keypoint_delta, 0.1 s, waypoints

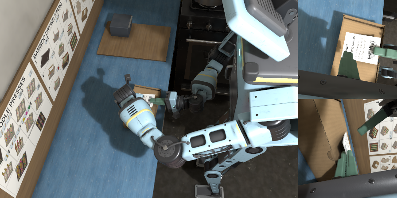R 2 1164 771, -95 21 21, -21 -98 4, 0. L -85 1129 757, 11 87 48, 98 0 -22, 0. Base. Camera 2048, -1 83 56, 100 1 0

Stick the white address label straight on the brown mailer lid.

R499499500501505500499497501 L497509508504500498495499500 B500500500
